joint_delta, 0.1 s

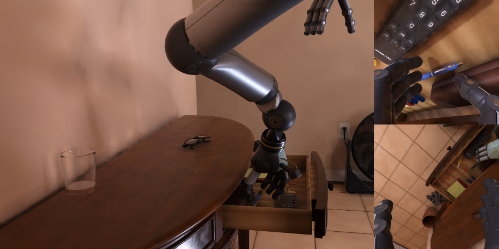R joints 135 28 -126 97 -74 37 62, 544 -198 1075, 0 0 -100, 0 100 0, 126, tips 0 -75 145, 23 74 147, 0 74 147, -23 74 147. L joints 61 26 -97 91 -53 -42 55, 533 71 658, 36 -6 -93, -3 100 -7, 46, tips 0 35 144, 23 -29 147, 0 -29 147, -23 -29 147. Torso joints 690. Camera -256 715 1043, 86 -47 -19, -49 -87 -5

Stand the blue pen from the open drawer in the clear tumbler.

L483497509498528460549497t500497500i500500500m500500500r500500500
